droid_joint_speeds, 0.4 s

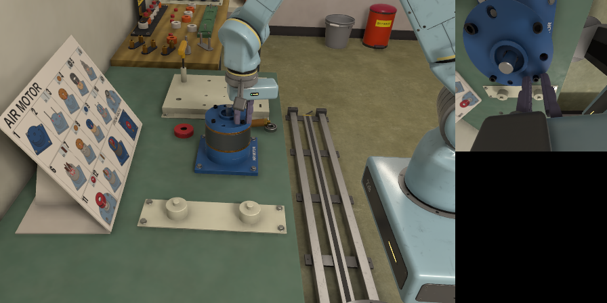R joints 17 31 -6 119 -3 35 42, 467 -156 112, 1 0 -100, -98 -21 -1, 15. Torso joints 585. Base. Camera 463 624 574, 3 -81 -58, -100 -5 2

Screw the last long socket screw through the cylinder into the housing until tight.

[0.41, -0.01, 0.55, 0.04, -0.59, -0.01, -1.62, 0.80, 0.000, 0.000, 0.000, 0.000]
